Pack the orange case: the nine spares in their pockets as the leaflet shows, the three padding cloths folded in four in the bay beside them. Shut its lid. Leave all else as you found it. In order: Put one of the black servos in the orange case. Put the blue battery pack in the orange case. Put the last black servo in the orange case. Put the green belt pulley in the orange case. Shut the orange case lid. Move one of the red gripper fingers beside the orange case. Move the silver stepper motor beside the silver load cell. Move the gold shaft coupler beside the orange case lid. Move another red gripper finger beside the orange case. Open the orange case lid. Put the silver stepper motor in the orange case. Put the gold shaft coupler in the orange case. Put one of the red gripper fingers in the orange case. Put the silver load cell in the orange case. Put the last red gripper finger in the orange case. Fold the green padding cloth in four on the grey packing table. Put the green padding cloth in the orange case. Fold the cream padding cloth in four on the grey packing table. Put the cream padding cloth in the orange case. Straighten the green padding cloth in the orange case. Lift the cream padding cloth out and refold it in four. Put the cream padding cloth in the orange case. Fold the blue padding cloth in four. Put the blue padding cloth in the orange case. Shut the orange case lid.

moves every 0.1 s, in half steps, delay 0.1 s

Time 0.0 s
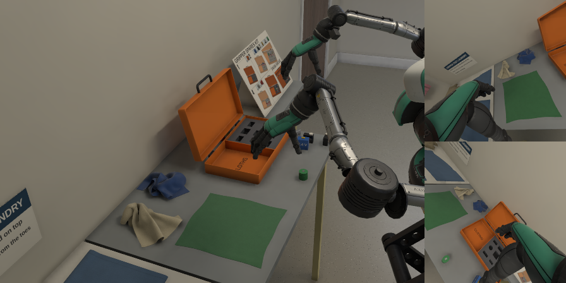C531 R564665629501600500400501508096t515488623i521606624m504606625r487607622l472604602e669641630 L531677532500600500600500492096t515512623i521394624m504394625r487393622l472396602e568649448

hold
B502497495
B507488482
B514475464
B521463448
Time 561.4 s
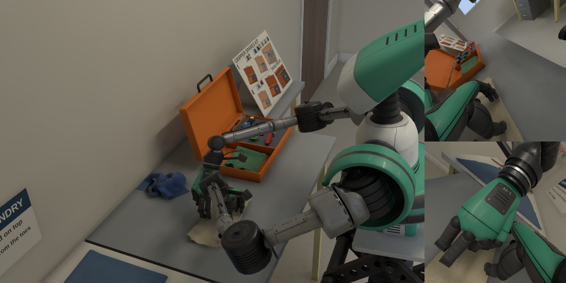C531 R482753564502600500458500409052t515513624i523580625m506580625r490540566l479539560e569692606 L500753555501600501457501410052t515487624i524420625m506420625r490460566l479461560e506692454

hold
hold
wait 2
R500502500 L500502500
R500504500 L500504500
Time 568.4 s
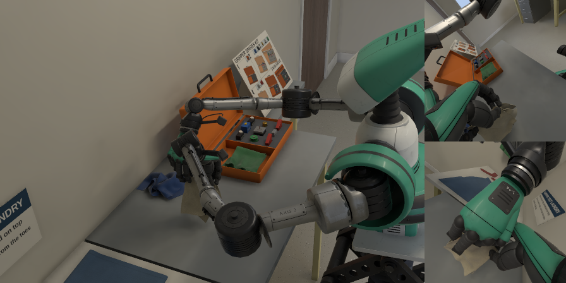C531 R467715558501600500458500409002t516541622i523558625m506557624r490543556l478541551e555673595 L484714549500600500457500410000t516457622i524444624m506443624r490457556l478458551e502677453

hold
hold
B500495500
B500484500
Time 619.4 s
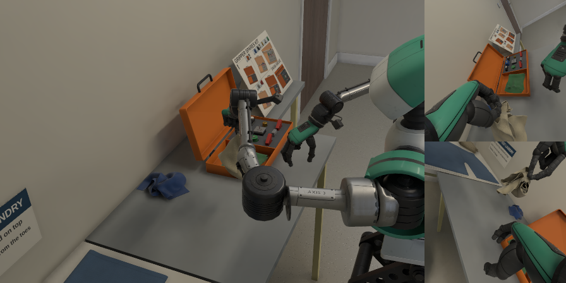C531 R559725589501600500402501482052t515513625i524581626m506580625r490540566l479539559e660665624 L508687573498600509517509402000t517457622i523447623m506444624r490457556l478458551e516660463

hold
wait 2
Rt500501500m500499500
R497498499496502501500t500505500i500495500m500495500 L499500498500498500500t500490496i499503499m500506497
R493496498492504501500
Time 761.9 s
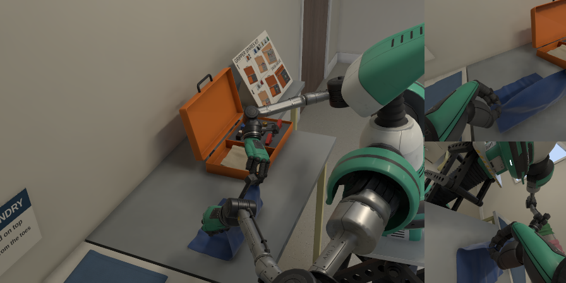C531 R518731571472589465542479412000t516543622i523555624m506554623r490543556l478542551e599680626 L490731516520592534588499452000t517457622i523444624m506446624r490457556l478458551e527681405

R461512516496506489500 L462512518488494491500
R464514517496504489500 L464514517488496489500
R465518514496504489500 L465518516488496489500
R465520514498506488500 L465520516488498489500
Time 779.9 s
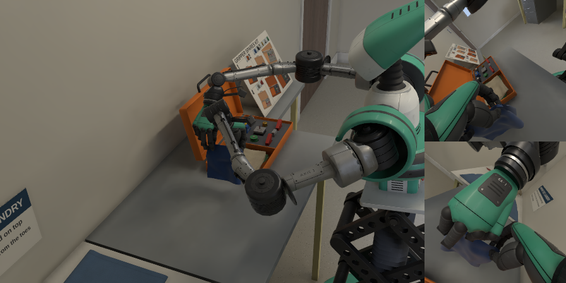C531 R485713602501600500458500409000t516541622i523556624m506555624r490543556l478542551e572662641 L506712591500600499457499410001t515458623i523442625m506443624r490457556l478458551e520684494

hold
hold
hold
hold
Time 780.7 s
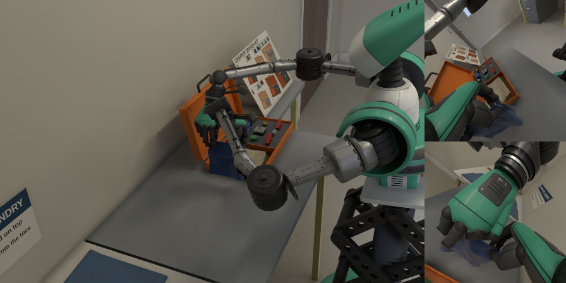C531 R486713605502600500459501409000t516541622i523556624m506555624r490543556l478542551e573662646 L507712595500600499457499410001t515458623i523442625m506443624r490457556l478458551e522684499

hold
hold
hold
hold
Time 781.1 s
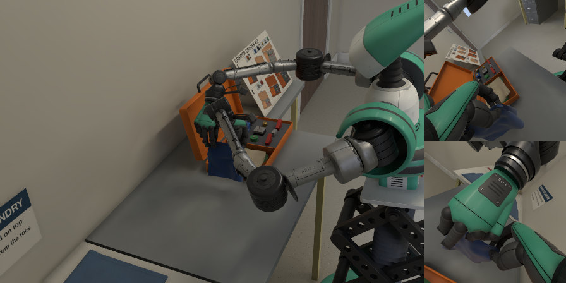C531 R486713605502600500459501409000t516541622i523556624m506555624r490543556l478542551e573662646 L507712594500600499457500410001t515458623i523442625m506443624r490457556l478458551e522684499

hold
hold
hold
hold
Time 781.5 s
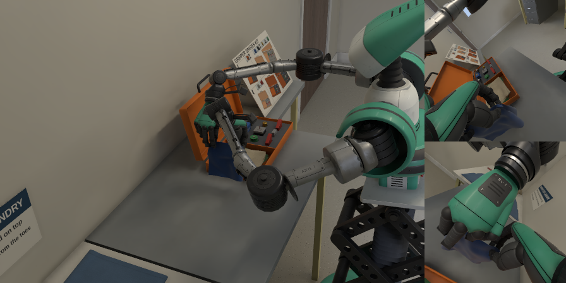C531 R486713605502600500459501409000t516541622i523556624m506555624r490543556l478542551e573662646 L507712594500600499457500410001t515458623i523442625m506443624r490457556l478458551e522684499

hold
hold
hold
hold
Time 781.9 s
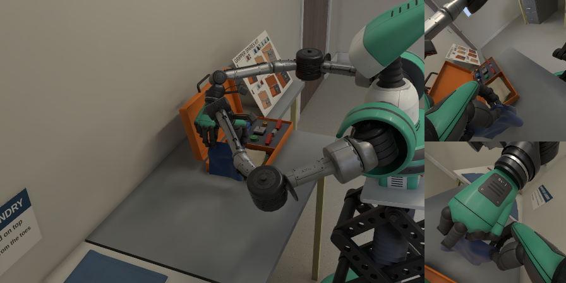C531 R486713605502600500459501409000t516541622i523556624m506555624r490543556l478542551e573662646 L507712594500600499457500410001t515458623i523442625m506443624r490457556l478458551e522684499

hold
hold
hold
hold
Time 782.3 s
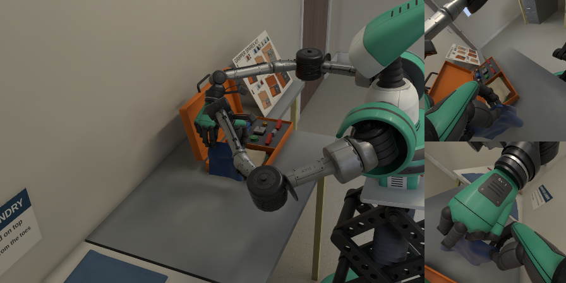C531 R486713605502600500459501409000t516541622i523556624m506555624r490543556l478542551e573662646 L507712594500600499457500410001t515458623i523442625m506443624r490457556l478458551e522684499

hold
hold
hold
R501502502 L501504502
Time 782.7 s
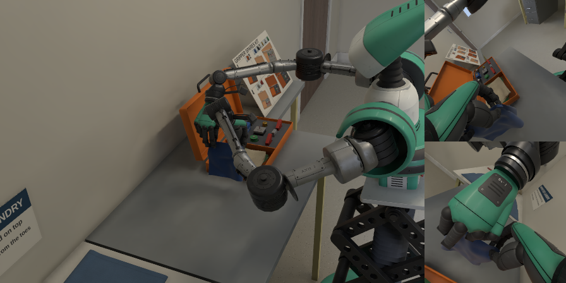C531 R486713605502600500459501409000t516541622i523556624m506555624r490543556l478542551e573662646 L507712594500600499457500410001t515458623i523442625m506443624r490457556l478458551e522684499

R501508504 L501508504
R500516506 L500516506
R499522509 L501522508
R499528511 L500528513
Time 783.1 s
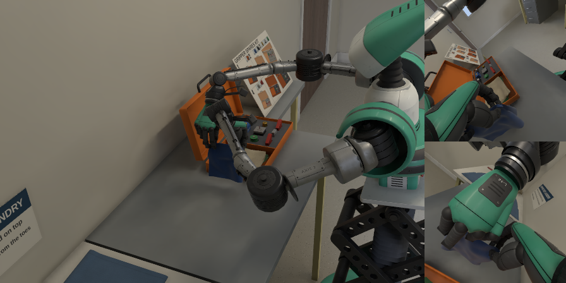C531 R486715606502600500459501409000t516541622i523556624m506555624r490543556l478542551e573663646 L507714595500600499457500410001t515458623i523442625m506443624r490457556l478458551e522685499

R501530515 L501532515
R502530518498502501500 L504530518
R504526524 L508526523
R510520528497500503500 L511520528499500503500
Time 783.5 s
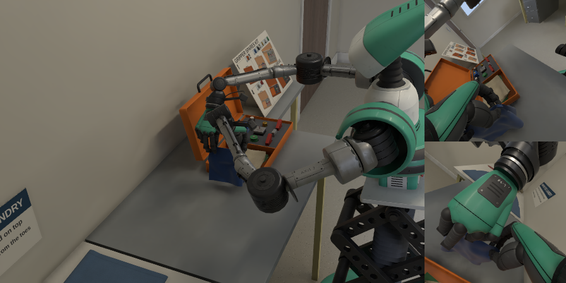C531 R486721608502600499458500409000t516541622i523556624m506555624r490543556l478542551e574666647 L507720598500600499457499410001t515458623i523442625m506443624r490457556l478458551e523688502

R513516532497500503500 L513516532497500503500
R515512533497500503500 L515512533497500503500
R516510535496500501500 L518510534497500503500
R516510535494500502500e520506527 L518510534495500504500
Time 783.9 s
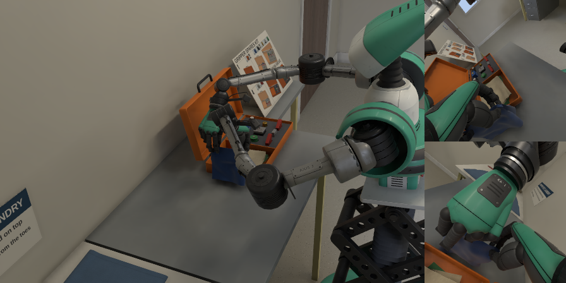C531 R489725615500600497458497409000t516541622i523556624m506555624r490543556l478542551e577669652 L510724604499600497457497410001t515458623i523442625m506443624r490457556l478458551e523689507

R516510535494500502500e520506527 L518510534494500502500
R516510535494500502500e522508526 L516510535494500502500
R517510537492500503500e521512525 L516510535494500502500
R516510535492500503500 L516510535495500504500
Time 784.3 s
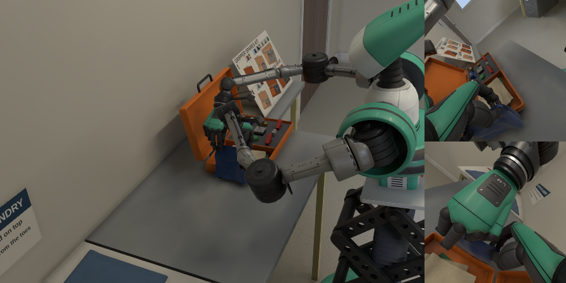C531 R492727622498600493458493409000t516541622i523556624m506555624r490543556l478542551e581670658 L513726611497600493457493410001t515458623i523442625m506443624r490457556l478458551e522689514

R516512535494500502500 L518512534495500504500
R516516535494500502500 L518514534495500504500
R516514535495500504500m500495498 L517514532495500504500
R516516535494500502500 L515516533495500504500
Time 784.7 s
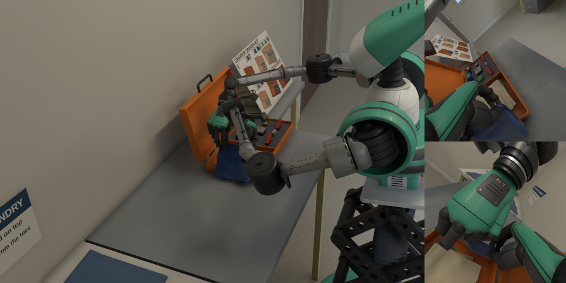C531 R495730628496599489458488410000t516541622i523556624m506556624r490543556l478542551e586673662 L516729618495599489457488410001t515458623i523442625m506443624r490457556l478458551e523688522

R515516531494500502500 L515516533495500504500
R513518532494500502500 L517516532494500502500
R515518531 L517516532496500501500
R515518533498500501500 L517518530
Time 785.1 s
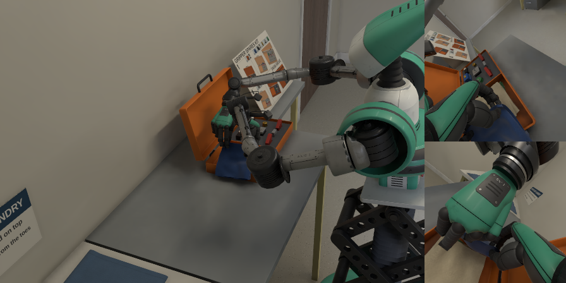C531 R498733635494599485459484410000t516541622i523556624m506555624r490543556l478542551e589676665 L519732624494599485458484411001t515458623i523442625m506443624r490457556l478458551e525688529

R513518532498500501500 L515518531499500503500
R513518532 L515520531
R515520531e509502508 L515518531e509498527
R515518531502500499500 L517520530504500499500
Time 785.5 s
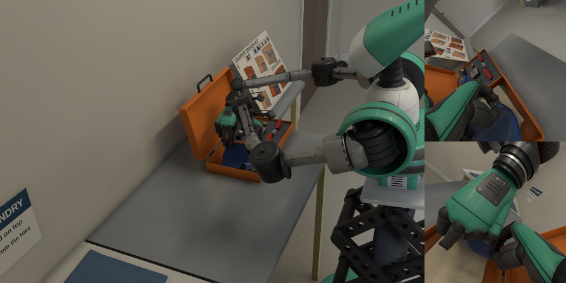C531 R501737641494599484459483411000t516541622i523556625m506555624r490543556l478542551e592678666 L522736631493598484458482411001t515458623i523442625m506443624r490457556l478458551e527689536

R513518532504500499500 L517518530
R515518531506500498500 L517518530506500498500
R515518531506500498500 L514516529508500497500
R511514528508500497500 L513514527508500497500
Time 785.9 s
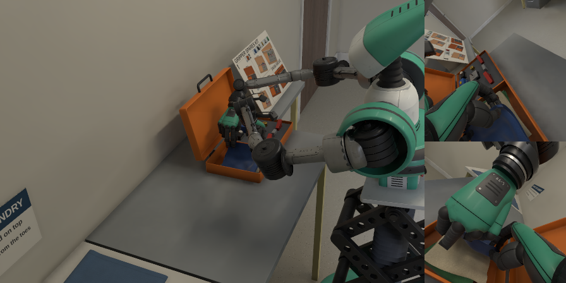C531 R504741647495599487458486410000t516541622i524556625m506555624r490543556l478542551e594679668 L525740637494599486458485411001t515458623i523442625m506443624r490457556l478458551e530690541

R510512522507500496500 L512512523507500496500
R507508515508500497500 L510508516507500496500
R503506509506500498500 L506506511508500497500
R502502506
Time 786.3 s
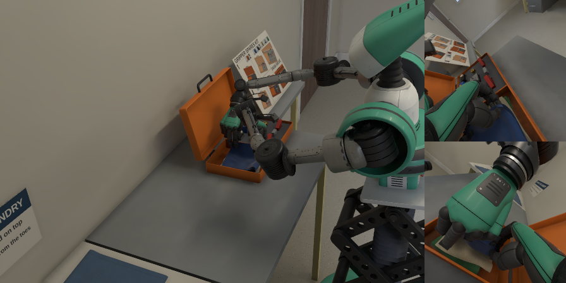C531 R506743652497600491458491410000t516541622i524556625m506555624r490543556l478542551e595679668 L527743641496600491457490410001t515458623i523442625m506443624r490457556l478458551e532692544

L503500501
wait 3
Rt500506498i499497499m500499499r500499502l500499501 Lt501494498i499504499m500503499r500501502l500501501
R500498500502500499500t499494501i500505501m500506501r500498504l501499502 Lt501506500i500496500m500495500r500501504l501501503
Rt499486502i500511501m500512501r500498508l501498507 L503498501502502499500t500515502i501490501m500490501r500502508l500501505
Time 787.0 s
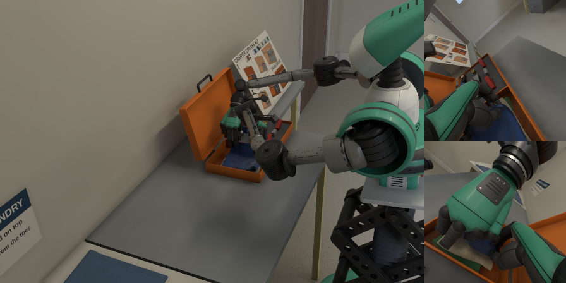C531 R507744652497600492458492410000t517541622i523556625m506555624r490543556l478542551e595679668 L528743642496600492457492410001t515459623i523442625m506443624r490457556l478458551e532692543

R500498500504500499500t498484502i500512501m500512501r500499505l500498505 Lt500516502i501489501m500489501l500501505
R500498500503500497500t499493501i500503500m500503501l500499503 L501498502504500499500t500508502i501497501m500497501r500500504l500501503
R500498500503500497500t500495501i500503500m500503501r500500502l500500502 L501498502t500506500i500497500m500496500r500500502l500500502
R503498501504500499500t500496500i500503500m500503500 L501496502503500497500i500498500r500500502l500500502
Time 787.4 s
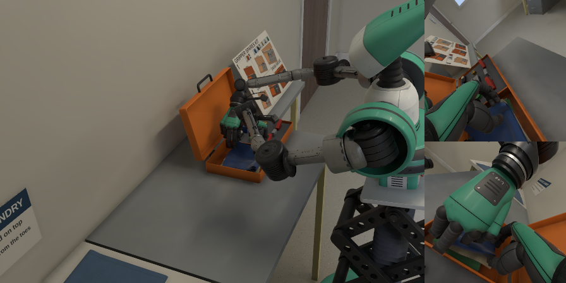C531 R507743653498600494458494409025t515527624i523567626m506567625r490541563l478539557e594678668 L528743642497600494457493410025t515473625i524433626m506433625r490459564l478460556e532693543

R504496505t500496500r500500502 L503494503
R504492507504500499500r500500502l500500501 L504492505504500499500t500502500
R504484505 L504484505l501500501
R501476502504500499500r500499501 L501478502504500499500
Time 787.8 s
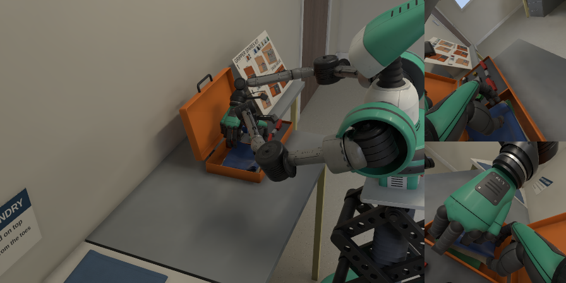C531 R507743654499600496458496409031t515524624i523570626m506570625r490541565l478540558e594677669 L528742643498600496457495410030t515476624i524431626m506430625r490459565l478460558e532693543

R500466500504500499500l501499501 L500468500
R499462498504500499500 L499462496504500499500l500501501
R501460496e500474506 L499460496504500499500
R499462496502500499500 L497464497
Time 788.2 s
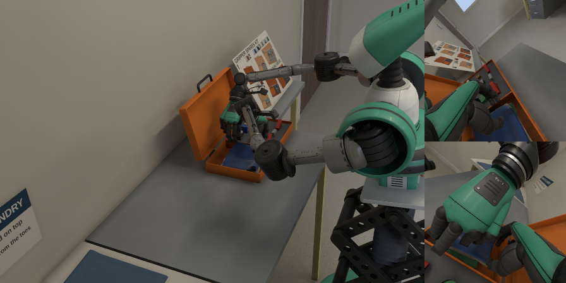C531 R507737654500600499458499409031t515524624i523570626m506570625r490540566l479539559e595674670 L529736643499600498457498410031t515476624i524431626m506430625r490459566l479460559e531692542

R499472496503500497500 L499472498501500497500
R499482498 L499480498
hold
R499496498 L499496498
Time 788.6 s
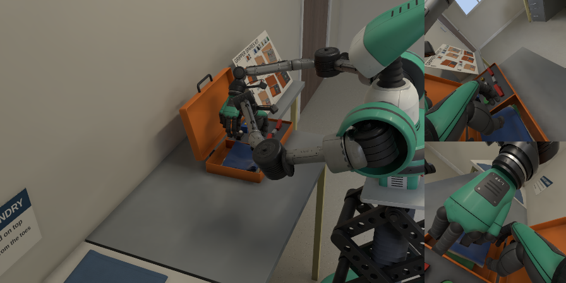C531 R507731653502600500458501409031t515524624i523570626m506570625r490540566l479539560e595671670 L528730643500600500457500410031t515476624i524431626m506430625r490459566l478461560e530690541

hold
hold
hold
R500492500e506512498 L500494500
R500476500501500502500e506526492 L501478502501500502500e514498504
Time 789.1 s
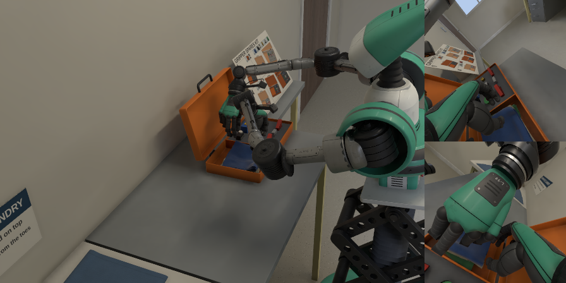C531 R507731653502600500458501409031t515524624i523570626m506570625r490540566l479539560e595670670 L528730643500600499457500410031t515476624i524431626m506430625r490459566l478461560e530690541

R500458500e504526482 L501458502e527492510
R503446501501500502500e501516472 L502446499e534484512
R503446501e495502468 L501446497e532474513
R502456499e493492467 L502454499500500500500e529472511
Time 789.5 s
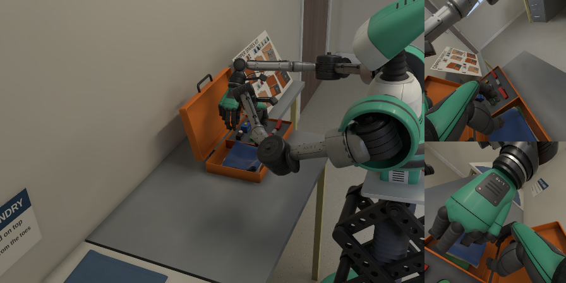C531 R507722653500600500458500409031t515524624i523570626m506570625r490540566l479539560e595675667 L528721643500600500457500410031t515476624i524431626m506430625r490459566l478461560e534688543

R500464500e490488465 L500464500e528472509
R500478500e490488463 L500476500e528476509
R500492500499500498500e490500470 L500490500500500500500e522492509
Re494506483
